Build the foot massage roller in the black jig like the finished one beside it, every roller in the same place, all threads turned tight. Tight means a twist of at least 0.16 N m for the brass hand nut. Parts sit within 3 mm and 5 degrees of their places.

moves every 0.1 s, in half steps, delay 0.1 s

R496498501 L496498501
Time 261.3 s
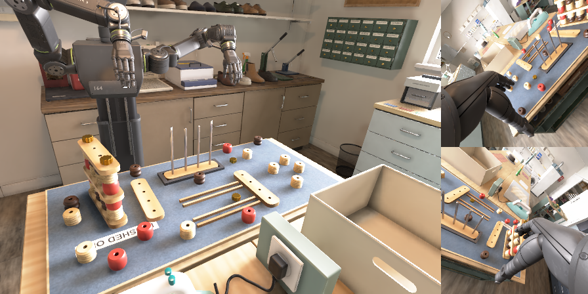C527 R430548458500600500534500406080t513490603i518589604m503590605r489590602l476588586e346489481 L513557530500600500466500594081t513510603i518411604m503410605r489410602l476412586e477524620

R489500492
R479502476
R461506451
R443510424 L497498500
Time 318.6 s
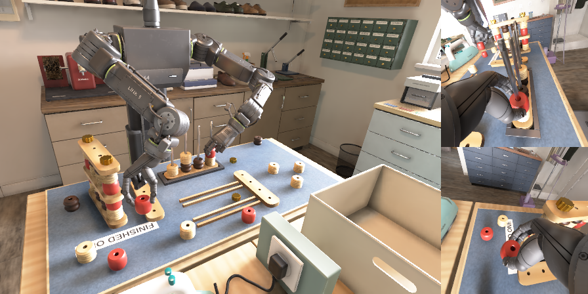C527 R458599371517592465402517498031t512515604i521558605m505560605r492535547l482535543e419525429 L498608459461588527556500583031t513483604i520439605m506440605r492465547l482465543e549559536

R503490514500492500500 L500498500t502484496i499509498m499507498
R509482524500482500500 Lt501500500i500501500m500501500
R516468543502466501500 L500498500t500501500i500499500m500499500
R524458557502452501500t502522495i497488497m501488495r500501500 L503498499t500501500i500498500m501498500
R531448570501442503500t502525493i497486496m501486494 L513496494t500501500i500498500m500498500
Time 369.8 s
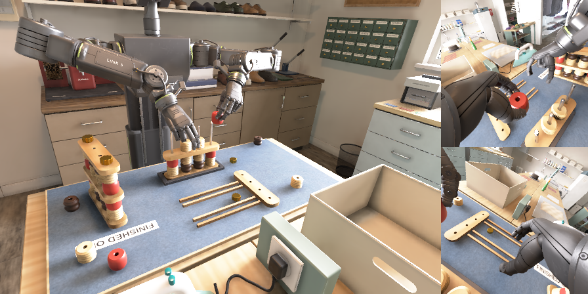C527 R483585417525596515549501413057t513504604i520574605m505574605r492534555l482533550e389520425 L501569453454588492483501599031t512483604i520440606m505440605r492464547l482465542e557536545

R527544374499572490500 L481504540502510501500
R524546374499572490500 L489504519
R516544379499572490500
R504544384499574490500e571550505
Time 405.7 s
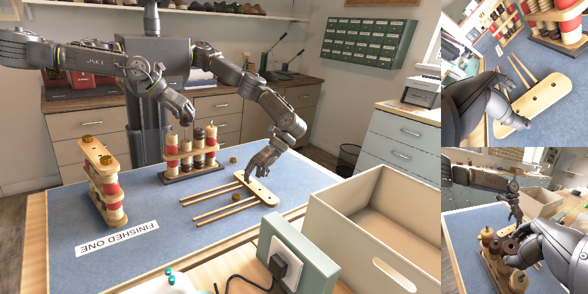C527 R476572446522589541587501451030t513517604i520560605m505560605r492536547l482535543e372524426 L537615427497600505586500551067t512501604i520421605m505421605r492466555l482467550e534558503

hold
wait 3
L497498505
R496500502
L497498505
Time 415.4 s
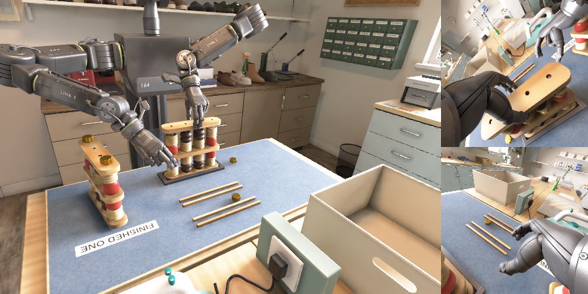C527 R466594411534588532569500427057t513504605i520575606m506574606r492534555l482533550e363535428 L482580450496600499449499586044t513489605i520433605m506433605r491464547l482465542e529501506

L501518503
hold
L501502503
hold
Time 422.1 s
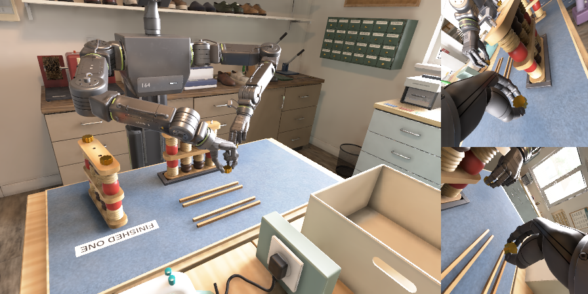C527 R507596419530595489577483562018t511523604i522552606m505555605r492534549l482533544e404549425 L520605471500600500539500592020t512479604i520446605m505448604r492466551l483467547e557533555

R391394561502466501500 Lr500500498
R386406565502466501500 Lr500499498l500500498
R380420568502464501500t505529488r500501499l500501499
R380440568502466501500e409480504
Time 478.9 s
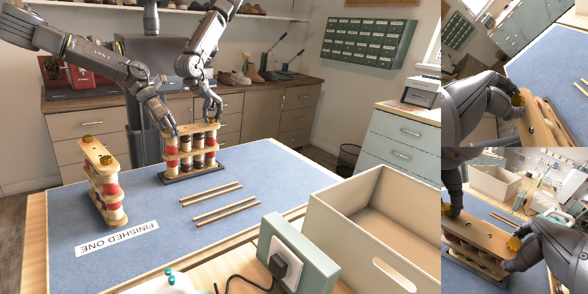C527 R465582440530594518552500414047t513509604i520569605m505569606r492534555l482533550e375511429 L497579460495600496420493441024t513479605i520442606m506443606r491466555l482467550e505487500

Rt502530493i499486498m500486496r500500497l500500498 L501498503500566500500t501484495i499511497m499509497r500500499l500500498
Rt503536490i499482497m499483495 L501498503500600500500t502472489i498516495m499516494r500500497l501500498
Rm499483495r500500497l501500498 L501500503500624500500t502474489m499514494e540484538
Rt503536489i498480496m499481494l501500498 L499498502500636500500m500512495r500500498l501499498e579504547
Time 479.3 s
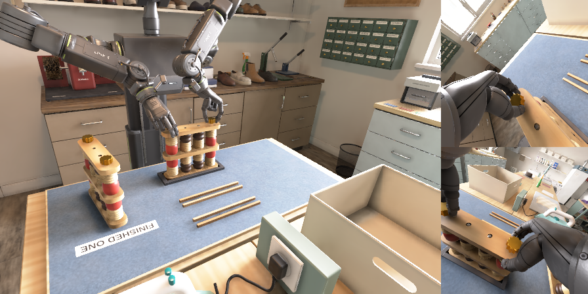C527 R465583440530594518552500414044t513511604i520568605m505568605r492534553l482533548e375511429 L497579459493600499403493478019t514476604i520445605m505445605r492466553l482467548e507484504

Rr500500498 L499498502500634500500t502471487i498514495m500514494r500500498e595516552
Rr500500498l500500498 L499498502499610502500t502469485i497516494m500515493r500500498l500500498
L499498502497578501500t501469485r500500498l500500498
Rm500481495r500500498l500500498 L498498503500554500500r500500498e546512528
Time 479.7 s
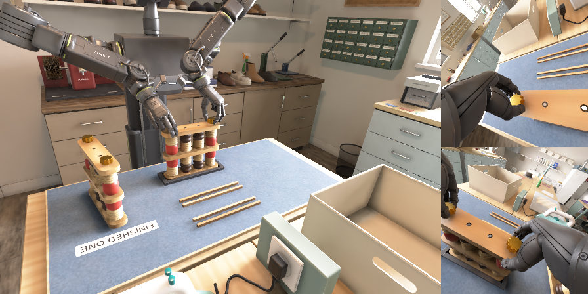C527 R465582440530594518552500414044t512511605i519568605m505568605r492533550l483533546e374511429 L497579459494600504412493548018t515476604i520445605m504445605r492466551l482467546e520486512

L498498503500544500500r500500498l500500498e549522523
L500498504500540500500t500475489i499513496m500512495r500499498
L501498503499540502500t499479492i499511497m501511496l500499498e548528524
Rr499501499l500501499 L501498503499540502500r500499499e550532525
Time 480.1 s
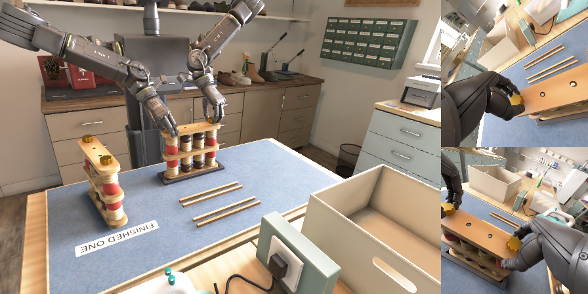C527 R465582440530594518552500414044t513511605i520568605m505568605r492533549l483533544e374511429 L497579460496600505426493567018t514476604i519445605m504445605r492466549l482467544e526488515

L499498502500540500500r500499499
L499498502500538500500
L499498502500540500500e538528525
L499498502500540500500e546538528
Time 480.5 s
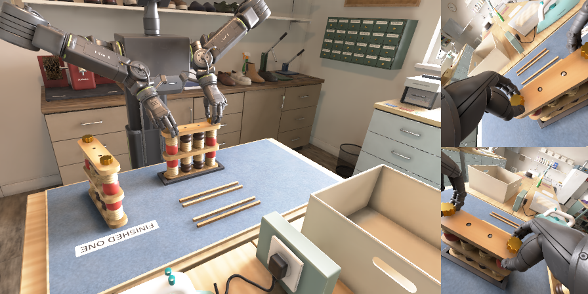C527 R465582440530594518552500414044t513511605i520568605m505568605r491534548l482534543e375511429 L497579460497600506444494582019t513476604i520445605m506444605r492465547l482465543e532492519

Rr500501499l500501499 L501498503502540501500
L501498503500538500500
L499498502500538500500
L499498502500540500500t500474490i499512496m499512495r500499499l500499500e527522525
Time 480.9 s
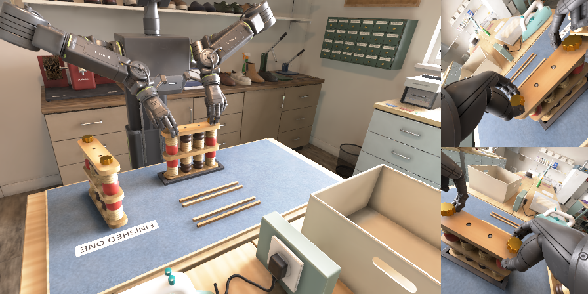C527 R465582440530594518552500414044t513511605i520568605m505568605r492535547l482535543e374511429 L497579460498600507464493593019t513476604i520445605m506444605r492465547l482465543e539497523

L499498502500540500500t499477491i499510496m499511495e531532526
L499498502501540503500i499510497
L499498502501540503500t500476491i498510497m500512495
L499498502500540500500
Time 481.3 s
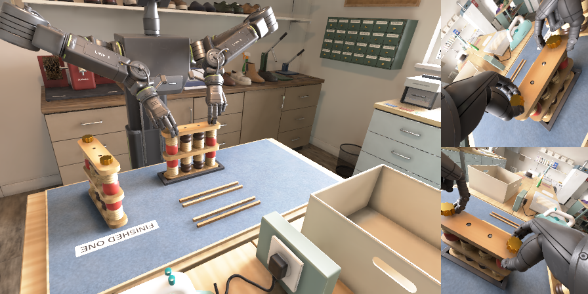C527 R465582440530594518552500414044t513511605i520568605m505568605r492535547l482535543e374511429 L497579460500600507490493599019t512476604i520446605m505444605r492464547l482465543e544502529

L499498502500540500500t501477491i498509497m500511495e517518517
L499498502500540500500e520528517
L499498502500540500500
L499498502500540500500t500474489i499512496m499512495
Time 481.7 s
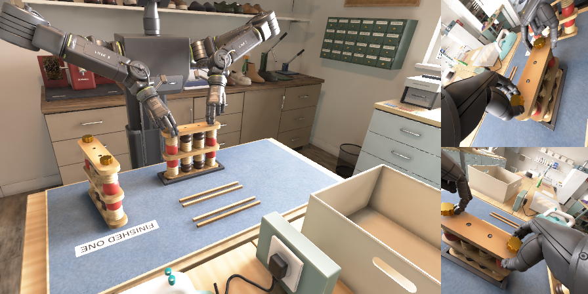C527 R465582441530594518552500414044t513511605i520568605m505568605r492535547l482535543e375511429 L497579460501600507510493599019t513476604i520446605m505445605r492464547l482465543e547504531

L498498503500540500500t500471487i498514495m499513494
L499496502500540500500t500469485i498515494m500515493
L497496501500540500500
L497496501500532500500
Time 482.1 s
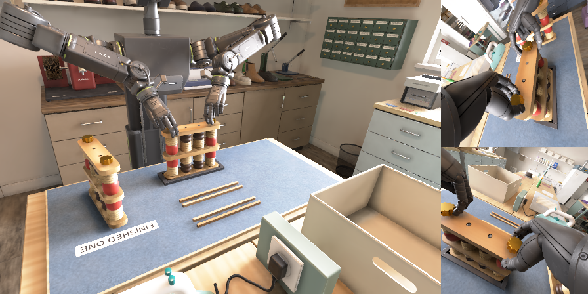C527 R465582441530594518552500414044t513511605i520568605m505568605r492535547l482535543e375511429 L497579460503600507532493594018t515476604i520445605m504445604r492464547l482465543e548507533

L496496502500524500500t498469485i498515495m499514494
L496496502500518500500
L496496502500516500500
L496498502500516500500
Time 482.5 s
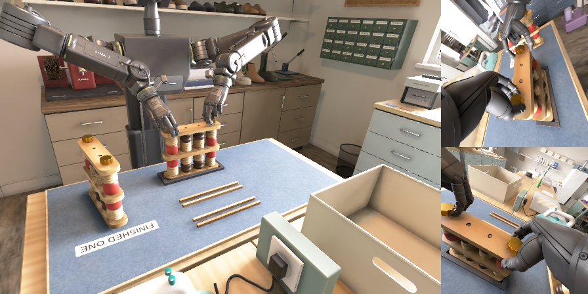C527 R465582440530594518552500414044t513511605i520568605m505568605r492535547l482535543e374511429 L497579460503600506547493588018t517475604i520445605m504446604r492464547l482465543e549509534

L496498502500514500500t495470486
L497498501500500500500
hold
hold
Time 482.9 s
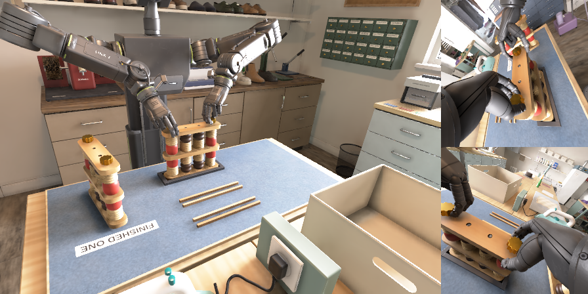C527 R465582441530594518552500414044t513511605i520568605m505568605r492535547l482535543e374511429 L497579460503600506551493586018t517475604i520445605m503446604r492464547l482465543e550510534

Lt494470485m501514494
hold
hold
L498498503500512500500
L498498503500528500500t493470485
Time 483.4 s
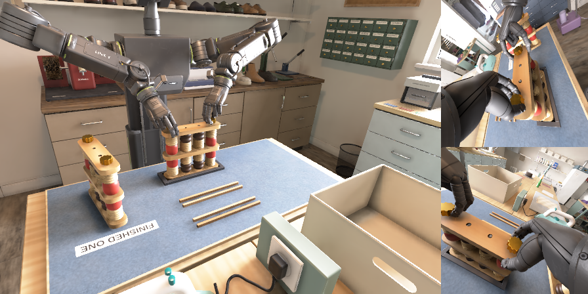C527 R465582441530594518552500414044t513511605i520568605m505568605r492535547l482535543e374511429 L497579460503600505551493586018t516475604i521445605m504446604r492464547l482465543e550510534

L498498503500538500500
L497498501500540500500
L497498501500530500500
L497498501500518500500
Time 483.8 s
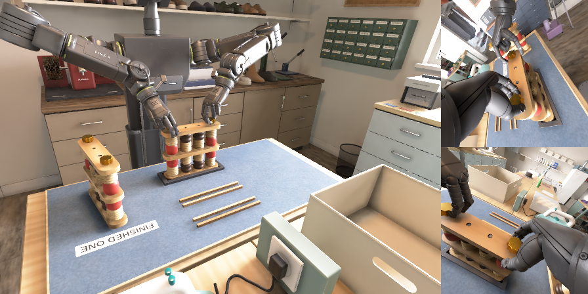C527 R465582441530594518552500414044t513511605i520568605m505568605r492535547l482535543e374511429 L497579460504600505567494574018t516475604i520445605m504445604r492464547l482465543e551514534

Lt492470485
hold
hold
Rt503534490i499482497m500482496r500501500 L499498502501500498500t493470486
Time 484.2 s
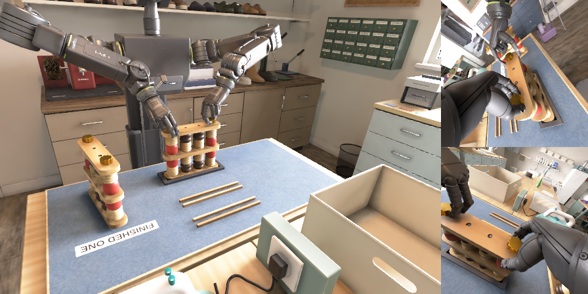C527 R465582441530594518552500414044t512511605i520568605m505568605r492535547l482535543e374511429 L497579460504600504569494572018t516475604i520445605m504445604r492464547l482465543e551514533

Rt501517497i500491499m500491498 L499498502501490498500t495486495i499507498m501507497
R499496502t500499500i499500500m499500500r500499500 L499498502500480500500t500501500i500499500m500501500
Ri500501500m500501500r500499500 L499498502500472500500m500499500e491476499
R499494502t500499500i500502500m500502500 L498498503500466500500t500501500i500498500m500498500
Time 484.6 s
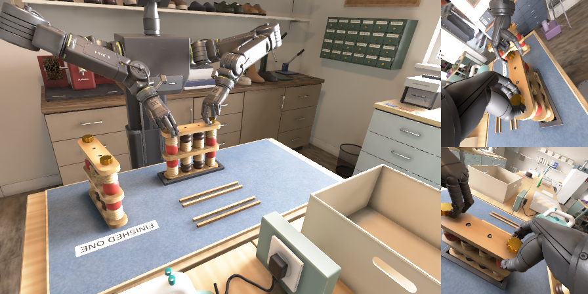C527 R465582440530594518552500414048t512509605i519569605m505569606r492535547l482535542e374511429 L497579459504600505562494578021t517478604i521444605m504444605r492464547l482465543e551512534

R497490501505500508500t500499500i500502500m500502500e499496502 L498498503499454502500t499501500i500498500m500498500
R498486499507500516500t500498500i500503500m500503500e506490501 L498498503500440504500t499502500i500497500m500497500
R500480500500500528500t500497500i500503500m500503500e532470505 L499500502498422511500t498510500i500492500m500491500r500501501l500500502
R502478504487498537500i500501500m500501500r500500502l500499502e558448512 L501498503499406518500t498514500i500487500m501486500r500502505l500502504
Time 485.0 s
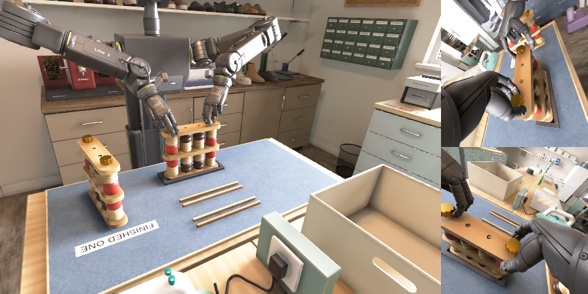C527 R465581440525595520551505414052t512507605i520572605m505572606r492535547l482535542e375510429 L497579460502600506540494592026t516480604i521441605m504441605r492464547l482465543e549508534

R506482506477496542500t500499500i500498500m500499500r500499503 L502498504495398527500t498516500i499485500m501484500r500501504l501503504
R507488509474492543500t500501500i500498500r500499506l500499505 L504498505491396534500m501490500r500501503l501502504
R508494507479470532500t500502500l500499503 L504498505487404537500t499505500r500500502l500500502
R504498505487442518500 L504498505486418536500l500500502
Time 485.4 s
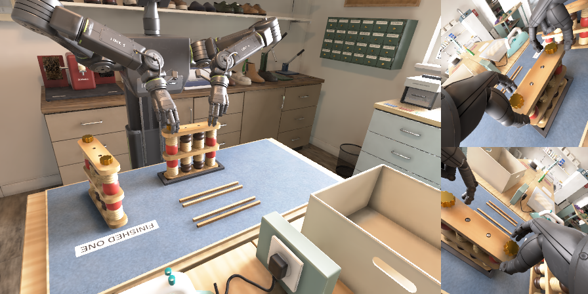C527 R465578441499600508555507417052t512506605i520571605m505571606r492533553l482533547e388500432 L497579460482598497477499597060t513497604i520425605m505424605r492466552l482467548e550511535

R499500502494412506500r500500502l500500501e453510497 L500498504485440528500r500500502
R495500501500392500500t500501500e431530491 L496500502489458519500
R495498501501382498500r500500502l501500501e432542489 L495508501494478510500r500500502l500500501
R497498501499380497500l501500502 L497514501
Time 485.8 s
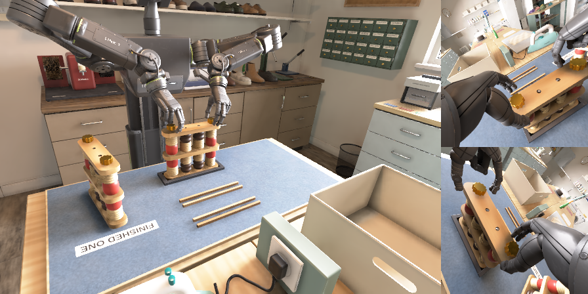C527 R465579441492600503591509459051t513507605i520571605m505571606r492533555l482533548e379504431 L497579460472595484450500587060t513497604i520425605m505424605r492466554l482467549e552515536

R500498500500390496500 L499518502
R502496501500406496500 L501518503r500500501
R502496501500430496500l500500501
R501498503499452497500
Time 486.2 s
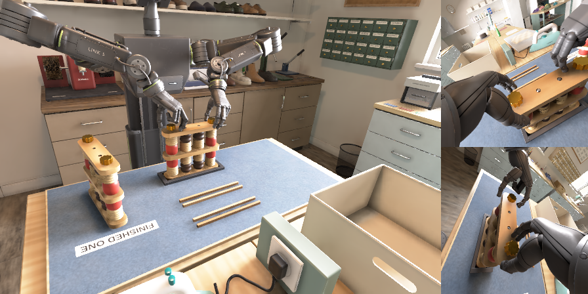C527 R465578441492600499599508510051t513508605i520571605m505571606r492533556l482533549e375509430 L497582460471594483449500586060t513497604i520425605m505424605r492466555l482467550e552517535

L498502503
R498500503500488500500
hold
hold
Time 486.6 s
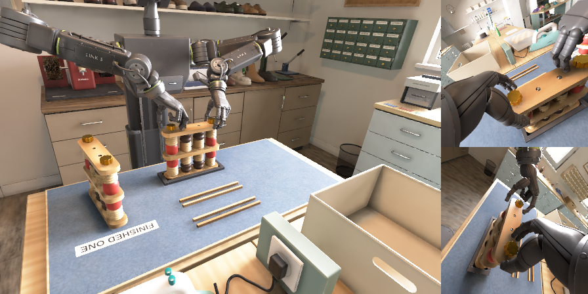C527 R465578441493600498596507526050t513508605i520571605m505571606r492533556l482533550e374513428 L497582460471594483449500586060t513497604i520425605m505424605r492466555l482467550e553518535

hold
hold
L499498502
hold
R497498501
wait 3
R500500500500506500500t500503500i500497500m500497500 L499500502499498502500t500496500i500503500m500503500
R500500500500512500500t500505500i500495500m500495500 L499502502t500494500i500505500m500505500
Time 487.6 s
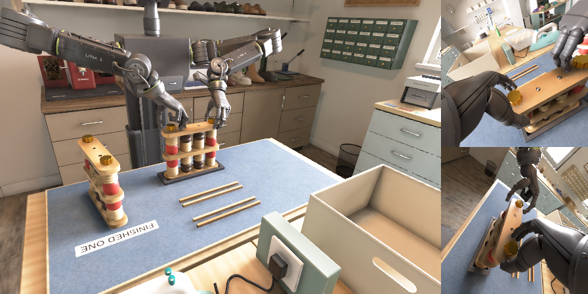C527 R465578440493600498596507526050t513508605i520571605m505571606r492533556l482533550e374513428 L497582460471594483449500586060t513497604i520425605m505424605r492466555l482467550e553518535

R500500500500514500500i500495500m500495500 Li500505500m500505500
Rt500504500i500495500m500495500 L499502502t500495500i500505500m500505500
Rt500504500i500495500m500494500 Lt500495500i500505500m500505500
R499498502498504499500t500504500i500495500m500494500 Lt500495500i501500500m500500501
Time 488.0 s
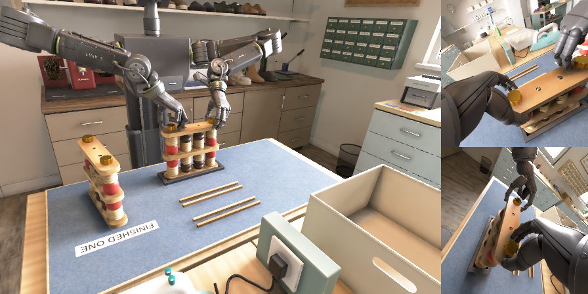C527 R465579440493600499598507520039t513513605i520564605m505565606r492533556l482533550e374512429 L497583460470594483449500586048t513491604i520430605m505430605r492466555l482467550e553518535

Rt500504500i500495500m500494500 Lt500493500i500503500m500503500
R499498502500504500500t500504500i500495500m500494500 Lt501479497i499510499m500510498r500500498l501500498
R499498502500504500500t500504500i500495500m500494500 Lt502468491i498518497m500517495
R499500502500506500500t500505500i500495500m500494500e503490502 Lt503466490i498519497m499518495r500500498
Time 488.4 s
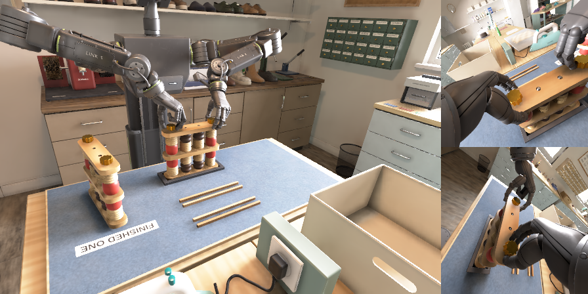C527 R465578440493600499598507518027t513518605i520558605m505557606r492533556l482533550e374512429 L497583460470594483449500586045t513488605i520431605m505430605r492466554l482467549e553519535

R498500503500506500500t500505500i500499500m500494500 Lt503465488i498520496m499519494r500500498l501500498
R498500503500510500500t500505500m500499499 Lr500500498
R498498503500520500500t500507498i499495498m500495497 Lr500500498l500500498
R499498502500532500500t502520493i499488496m500489494r500500498l500500498 Lm500519495r500500498l500500498
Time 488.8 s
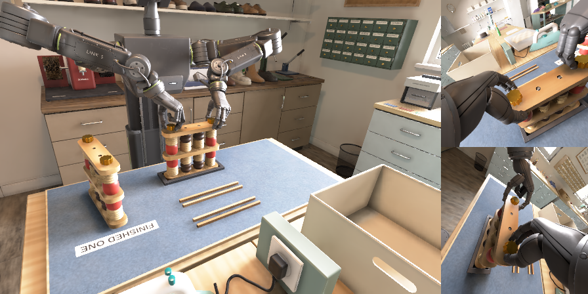C527 R465578440493600499599507513022t512521605i520557606m505555606r492533556l482533550e375510429 L497583460470594483449500586044t513488604i519431605m505431605r492466552l483467547e553518535

R499500502500538500500t504531487i498483494m499483492e504486505
R499498502500540500500t505533485i498482494m499482491r500500497e502496501 Li499520497r499500498l500500498
R498498503500540500500l501500498
R499496502500540500500i497483494m500483492r500500498 Lr500499498l500499499
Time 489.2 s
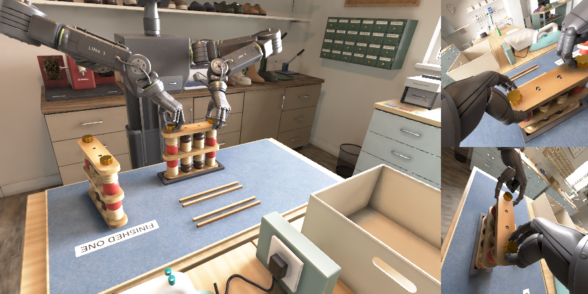C527 R465579440493600501599507492017t511523604i521554605m505552605r492533553l482533548e375508430 L497583460470594483449500586044t513488604i520431605m505431605r492466549l482467544e553519535

R498496503500538500500r500500498l501500498
R498496503500538500500t507533485r500500498l500500498
R498498503499540502500
R499498502499540502500r500500498l500500498 Lr499499499l500499499
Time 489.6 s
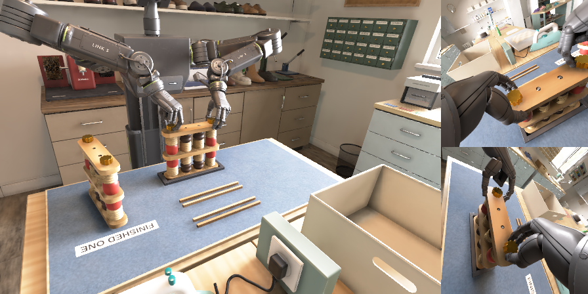C527 R465579440494600502596507472017t511523604i521554605m505553605r492533551l483533546e376507430 L497583460470594483449500586044t513488604i520431605m505431605r492465548l482466544e553519535

R500498504499540502500
R500498504500538500500
R500498504500538500500i496482493r500501499l500501499
R501498503500538500500
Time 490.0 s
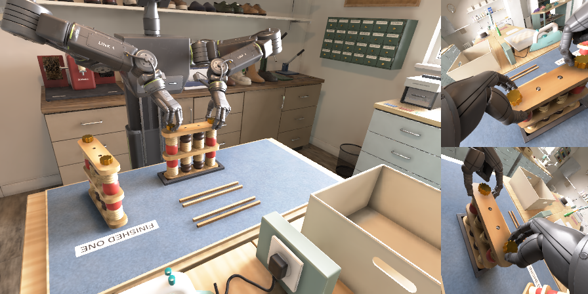C527 R465579440494600503587507451017t512523604i521554605m505552605r492533549l482533544e379506430 L497583460470594483449500586044t513488604i520432605m505431605r491464547l482465543e553519535

R501498503500540500500
R501498503499540502500e534486502
R500498504499540502500t507533484m499484492r499501499l500501499
R500498504499538502500
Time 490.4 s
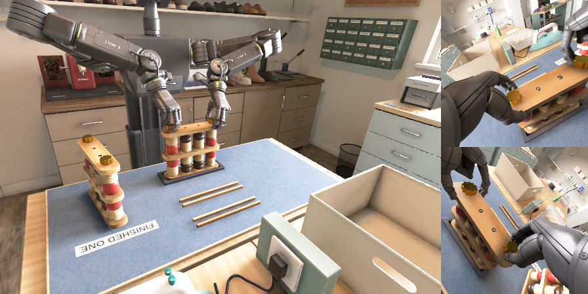C527 R465579440496600504574506433018t512523604i520554605m505552605r492534548l482534543e383506430 L497583460471594483449500586044t513488604i520431605m505431605r491464547l482465543e553519535

R501498503500538500500
R501498503502538501500e537480508
R501496503502540501500r500501499
R501496503502540501500e539476512
